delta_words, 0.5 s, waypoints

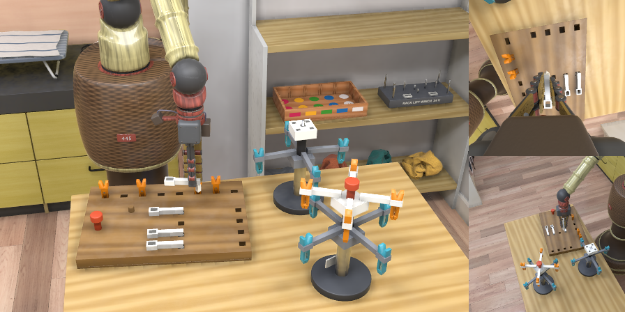R -106 902 1313, 0 100 -1, -4 -1 -100, 11. Camera 1059, 0 54 84, 100 0 0

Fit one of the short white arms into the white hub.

R right 142 up 109 away 81 cw 14 close 5
